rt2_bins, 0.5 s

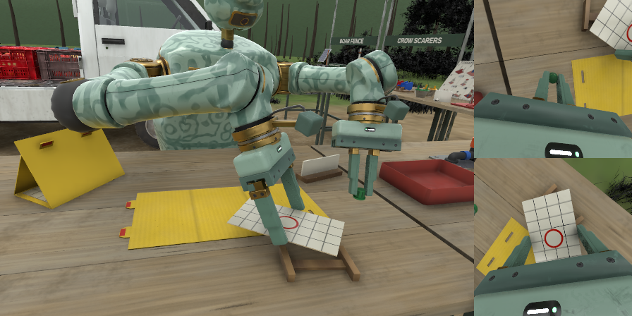R 697 -161 54, 35 25 -90, 57 -82 -1, 90. L 683 20 59, 29 -22 -93, -60 -80 0, 16. Base. Camera 984 -427 294, -80 48 -36, 49 87 5

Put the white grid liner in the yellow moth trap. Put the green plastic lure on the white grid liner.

0 86 116 125 127 127 57 51 117 109 128 128 127 78 223 128 128 128
